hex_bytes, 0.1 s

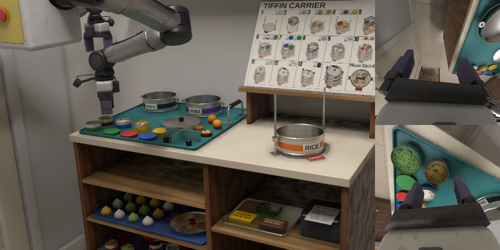R -309 461 1748, 0 100 0, -8 0 100, 67. L -371 293 2042, 0 100 0, 80 0 -60, 94. Base. Camera 532, -2 29 96, 100 5 0

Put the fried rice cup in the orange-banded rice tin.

7FD7FD88D800800800482800800800800800800000800800800
